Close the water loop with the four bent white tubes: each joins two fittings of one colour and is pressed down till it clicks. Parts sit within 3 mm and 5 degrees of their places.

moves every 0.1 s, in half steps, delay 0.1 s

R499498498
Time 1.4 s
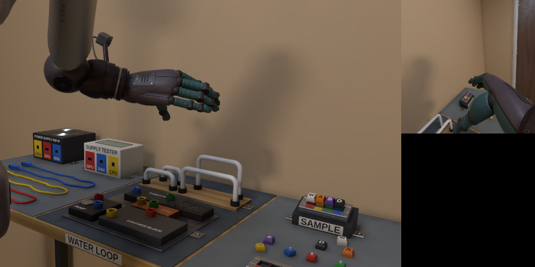C510 R495517441557558558582460459096t515488623i521606624m504606625r487607622l472604602e466431372

hold
Ri501500500r500489501l500498501
Ri502500500m501500500r500458494l502476507
Rm502500500r502437467l506446496
Rm502500500r503451448l507440468
Ri501500500l505464455
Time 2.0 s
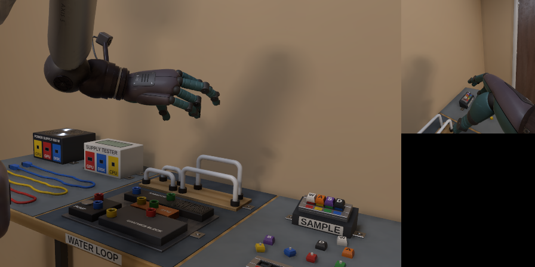C510 R495517441557558558582460459096t515488623i523605624m505606625r489548601l476560605e466431372

Rl501490466
Rl500501485
Rt500501500i500499500m500499500r500501495
R497500499500498500500t500512501i500485501m500488500l500501497
R497500502497496499500i500485501
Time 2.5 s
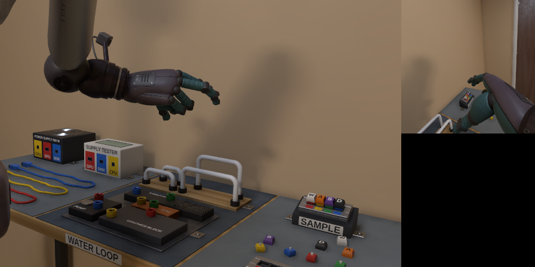C510 R495517441557558558582460459096t515489623i524604625m506605625r490540568l479539561e466431372

R493504509495492499500t500514501i500488500m500488500
R490506518489488497500t500512500i500489500m500488500
R486510531485480498500t500513500i500488500m500488500
R482512541479474496500t500513500i500488500m500488500
R480514549474468495500t500511500i500488500m500488500
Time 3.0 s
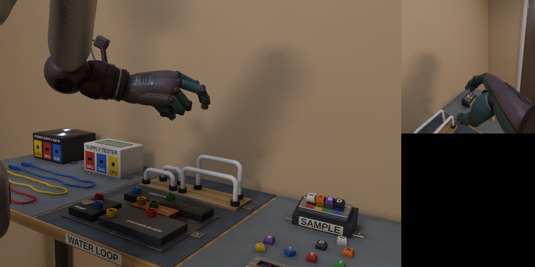C510 R494518445553561559584457469056t515511624i524580625m506584625r490540566l478539559e466431373

R476516554471464494500t500510500i500488500m500488500
R474518557471462494500t500509500i500495500m500488500
R475518559469462495500t500509500i500494500m500495500
R475518559469462495500t500503500m500495500
R473516560469460495500t500504500e501502506
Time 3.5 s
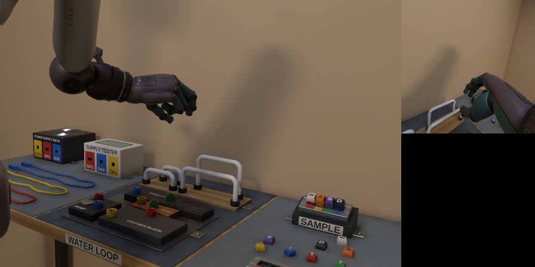C510 R489522456542571557587450499026t515526625i524567626m506568626r490540566l478539559e465431376

R474516557471460494500t501510497i499495498m500493498r500500499l501500499e501504506
R474518557471462494500t500501500i500499500m500499500r499500500l501500500e502504508
R477518555471462494500t500499500i500501500r500500501e498502508
R478518553469462495500r500500501e498500508
R480516549469460495500
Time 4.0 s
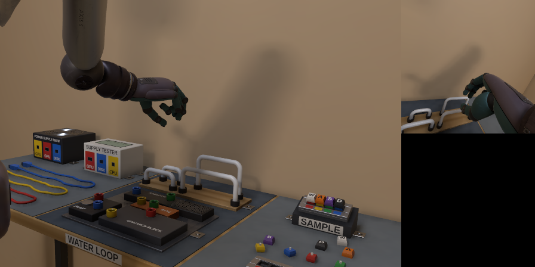C510 R484526467531580551581450529019t515530624i523564625m506564625r490540566l479539559e465432378

R483516545469460495500
R485514541471462494500
R486514539471462494500
R482520543473464493500
R479530554476470495500
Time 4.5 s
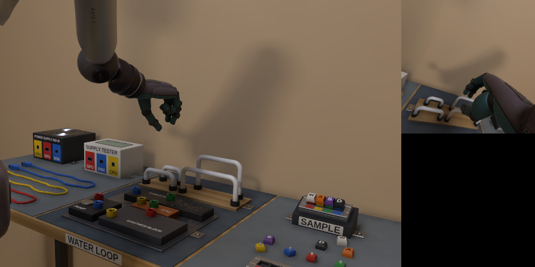C510 R480530477522590539566457562021t515529624i523564625m506565626r490540567l479539559e464431379

R478544564479476496500
R476556573483480499500
R479556566487482498500e528550567
R484552551489486497500e525546555
R492536533493490497500e518534538
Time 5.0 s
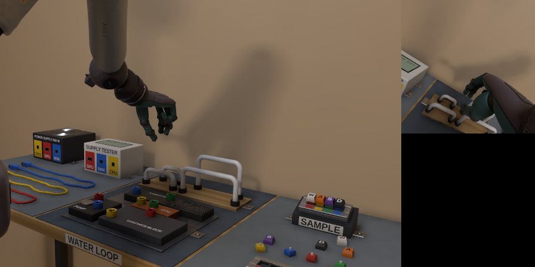C510 R475540490518594530554465577021t515529624i523564625m506565626r490540567l479539559e466437390

R496520516
hold
hold
hold
hold
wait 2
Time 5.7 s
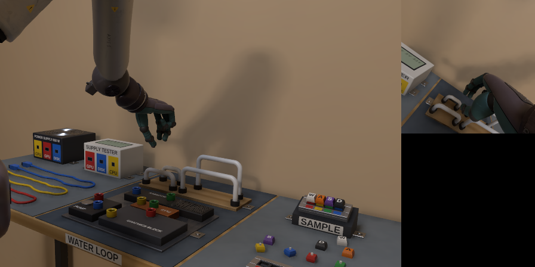C510 R475544493518594528551466579021t515529624i523564625m506565626r490540567l479539559e468441395

R499496494
hold
hold
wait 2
R499512498
R499528498
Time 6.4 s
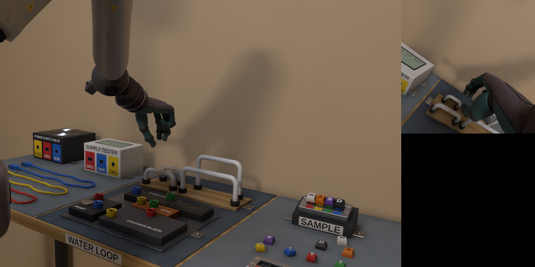C510 R475544492518594528551466579021t515529624i523564625m506565626r490540567l479539559e468441395

R499554498
R502572499
R503584501e544570535
R505582504m500499499e541574534
R506568506t500504499i500499500m500497499r500500499l500500499e532564527
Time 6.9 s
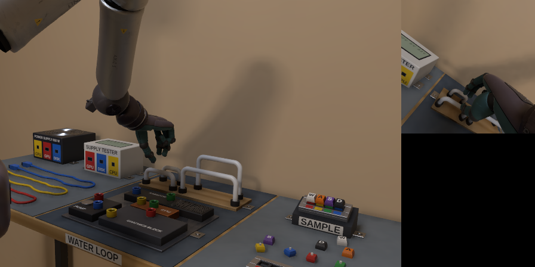C510 R475556493518594528551466579021t515529624i523564625m506565625r490540567l479539559e473448399

R506550506t500502500i500498500m500498500l500499500e522548522
R504530502t500503500i500499500m500499500l500500499e513530513
R503514501500500500500t500504499i500498499m500498499r500500497l500500498e507516508
Rt500499500i501500500m500499500r500501500l500500501
Rt500502500i500499500m500498500r500501499l500500499
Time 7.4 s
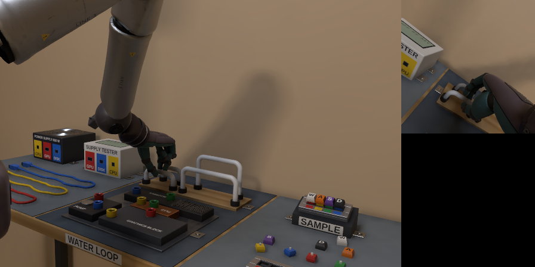C510 R476564494518594528551466579014t515533623i523562625m506562624r490540564l479539558e478458403

Rt500501501i500498501m500497501r500500502l500500501
Ri500497501m500496501
Rt500503500i500496500m500496500
Rt500504500i500494500m501500500
Rt500499500i500494500
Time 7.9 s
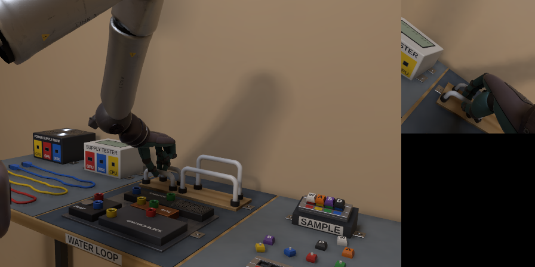C510 R476564494518594528551466579010t515534624i524559626m506558626r490540566l478539559e478458404

Rt500501499i500499499m500498499
Rt500506498i499497498m499495498r500500498l501500499
Rt500508498r500500497l501501497
Ri499498499m500497499r500500497
Rr500500497l500500497
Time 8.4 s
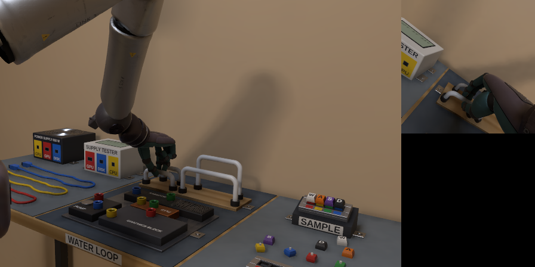C510 R476564494518594528551467579008t515534624i524558625m506558625r490540564l479539557e478458404

Rr500500497l500500498
Rr500500497l500500498
hold
Rr500501498l500501498
R499496498
R499484498
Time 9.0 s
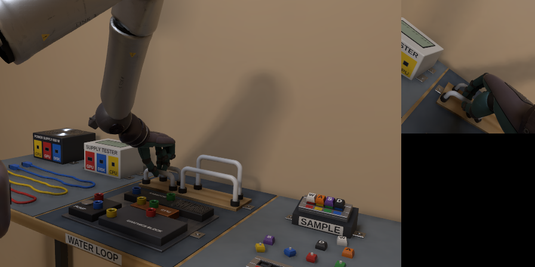C510 R476564494518594528551467579008t515535624i524558625m507558625r490541559l478540553e478458404

R499470498r499501499
R499462494500506500500
R497460488500514500500
R495464480501524502500
R491466473500536500500
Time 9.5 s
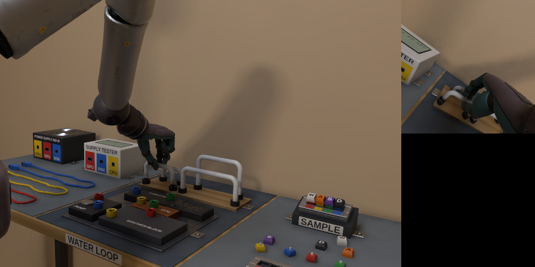C510 R476559493519594527554467577008t515535624i524558625m507558625r490542558l478541553e476453402

R489468465500544500500
R487468459500548500500e465476516
R487470450500550500500e470480513
R486474441500550500500
R486480436499552498500
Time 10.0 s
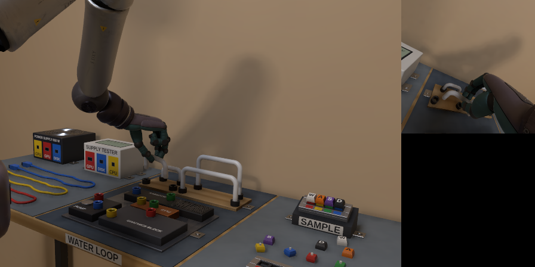C510 R474553486526594521575467557008t515535624i524558625m507558625r490542558l478541553e469448405

R483484436497552499500
R482490430498552501500
R481492425500552500500
R483496420500552500500
R480498419499552498500
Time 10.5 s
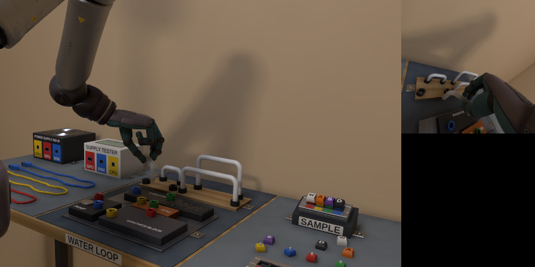C510 R471550472532594510590467528008t515535624i524558625m507558625r490542558l478541553e464445407

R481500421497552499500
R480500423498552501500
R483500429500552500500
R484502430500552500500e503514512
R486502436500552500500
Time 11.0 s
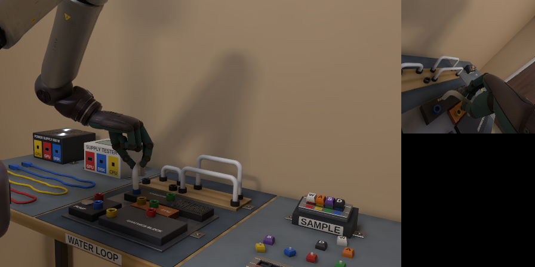C510 R468550458533594500594467498008t515535624i524558625m507558625r490542558l478541553e461446410

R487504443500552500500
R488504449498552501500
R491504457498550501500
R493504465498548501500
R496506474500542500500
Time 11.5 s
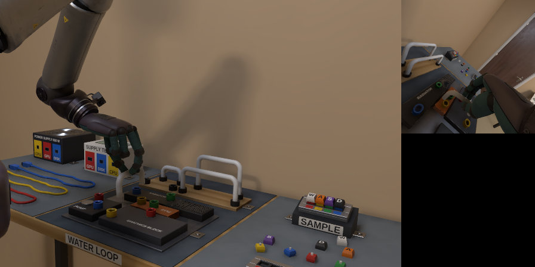C510 R465551446530594487587467462008t515535624i524558625m507558625r490542558l478541553e462449412

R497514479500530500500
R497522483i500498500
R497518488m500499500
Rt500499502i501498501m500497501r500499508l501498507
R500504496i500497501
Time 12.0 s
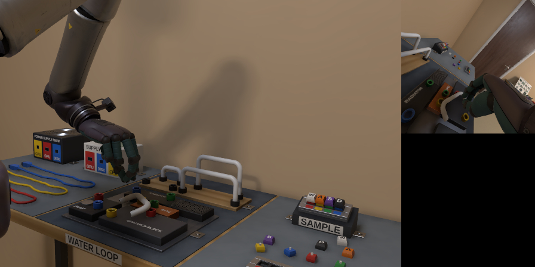C510 R464554443528594482579467449000t515541622i523555625m506555624r490542558l478541553e463452415

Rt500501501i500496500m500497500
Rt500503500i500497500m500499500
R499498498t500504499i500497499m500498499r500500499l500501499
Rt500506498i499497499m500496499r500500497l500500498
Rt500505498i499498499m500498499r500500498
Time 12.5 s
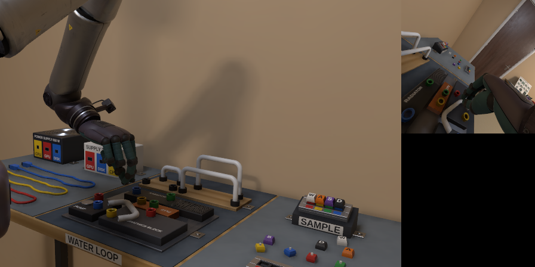C510 R464555443528594482579467449000t515541624i524551626m506552625r490541566l479539559e463452415

Rt500497500i500505500m500505500
R501498497t500489500i501512500m500512500r500500502l501500501
Rt500486501i501515501m500514501
Ri500510500
Rl500500501
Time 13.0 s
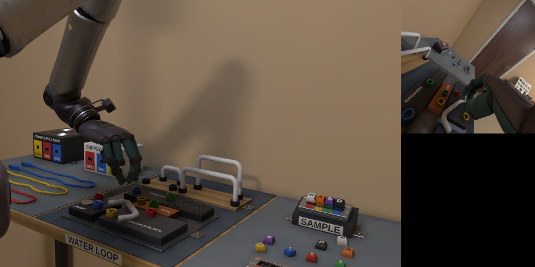C510 R464555443528594482579467449018t515531624i524564626m507563625r490540565l479539559e463452415

Rt500498500
Ri500501500
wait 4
R501500497500498500500t500501500i500498500m500499500
R501500497501496502500
R500500496500490504500i500499500
R501500495501484506500
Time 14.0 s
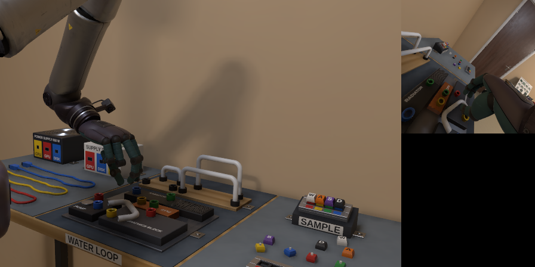C510 R464555443528594483580467450022t515528625i524565625m507565626r490541566l479539560e463452415

R503502493501474509500
R504506495502464511500
R506506494502458515500
R506506494502454515500
R506506494503452517500
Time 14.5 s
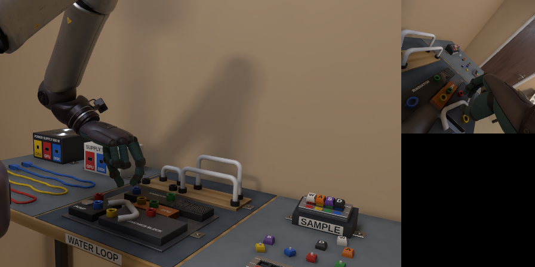C510 R465556442525596488589473465022t515528625i524565625m507565626r490541566l479539560e464449411

R506506494503450517500
R506508494501450518500
R506508494501450518500
R506508494501450518500
R509508495503452517500e521480434
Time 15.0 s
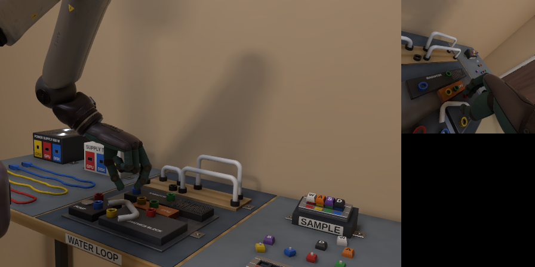C510 R466558442515599496599485500022t515528625i524565625m507565626r490541566l479539560e467443400

R509506495503452517500e520482432
R509506495503452517500e520484432
R506506494502456515500
R504506495503462512500
R502504496501472509500
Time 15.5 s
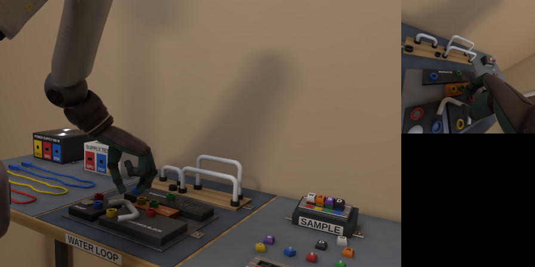C510 R467559442505600500596496529022t515528625i524565625m507565626r490541566l479539560e471439388

R502502496501480506500
R501500497500488504500
R501500497
R501500497501496502500
hold
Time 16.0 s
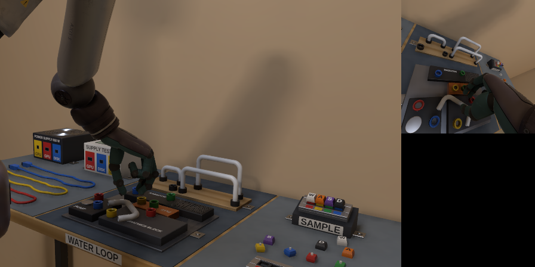C510 R467560442500600501591500542022t515528625i524565625m507565626r490541566l479539560e472438382

hold
hold
hold
R499510498
R499524498
R499536498
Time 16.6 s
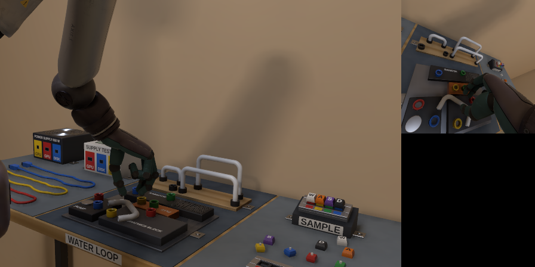C510 R467561442500600501590500543022t515528625i524565625m507565626r490541566l479539560e472438382

R499540498
R499538498
R499534498
R499524498
hold
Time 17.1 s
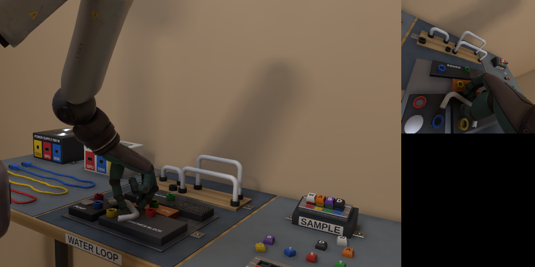C510 R467568442500600501590500543022t515528625i524565625m507565626r490541566l479539560e477445387

hold
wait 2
Rt500505500i500495500m500494500
hold
Rt500506500i500495500m500494500
R501504497499500498500t500507500i500495500m500494500
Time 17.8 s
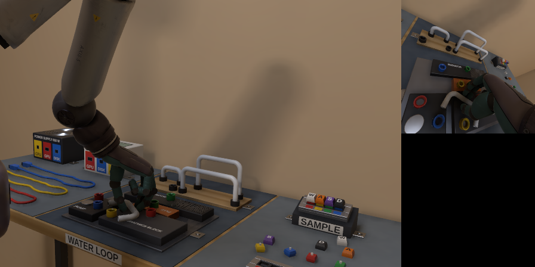C510 R467569442499600501590500543016t515529625i524561625m507560626r490541566l479539560e478446388

Rt500508499i500495500m500494500
Rt500509499i500494500m500494500
Rt500505499i500494500m500499499
Rt500508498i499498499m499497498
Rt500512497i498498498m499496498r500500498l500501498
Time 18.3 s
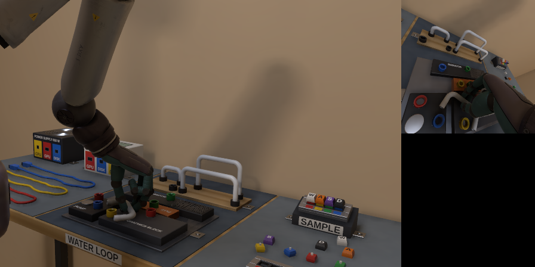C510 R467569442500600500590500543008t515532626i524555626m507554626r490541566l479539560e477446388

Rr500500497l501500497
Rl501500497
Ri500497499r500500497l501501497
hold
Rr500500497l500501498
hold
